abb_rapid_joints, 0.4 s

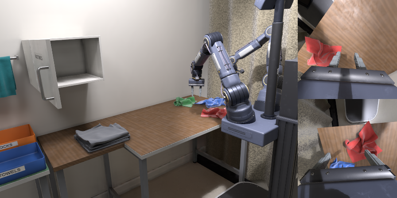R joints 8 17 13 114 -29 55 22, 393 -227 203, 0 0 -100, -1 100 0, 110. L joints -32 39 -16 93 -11 53 -24, 485 70 193, 4 -1 -100, 76 65 2, 44. Torso joints 537. Base. Camera -675 1281 665, 80 -54 -28, -57 -82 -6
T_ROB_R: MoveAbsJ [7.7,16.8,12.6,114.4,-29.5,54.7,22.3], vmax, fine, tool0;
T_ROB_R: g_MoveTo 109.7;
T_ROB_L: MoveAbsJ [-31.7,39.2,-15.7,93.4,-11.5,53.0,-23.9], vmax, fine, tool0;
T_ROB_L: g_MoveTo 43.8;
Set_torso [537.2];
Set_base [0.0,0.0,0.0];

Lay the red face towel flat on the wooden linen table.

T_ROB_R: MoveAbsJ [7.7,16.8,12.6,114.3,-29.4,54.8,22.2], vmax, fine, tool0;
T_ROB_L: MoveAbsJ [-29.6,46.2,-9.2,94.3,-16.2,48.6,-16.9], vmax, fine, tool0;
Set_base [0.0,-0.2,0.0];
